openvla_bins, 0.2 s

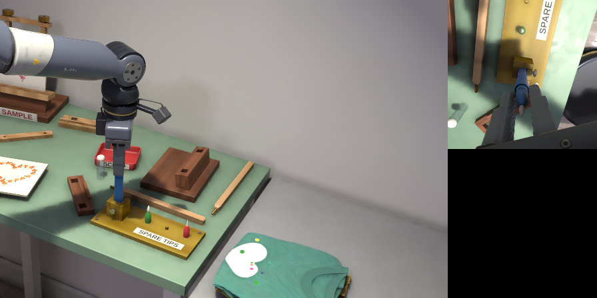R -211 34 1273, -11 85 52, 6 53 -85, 19. Camera 850, 11 -85 -52

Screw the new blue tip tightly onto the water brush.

128 127 128 128 127 128 0
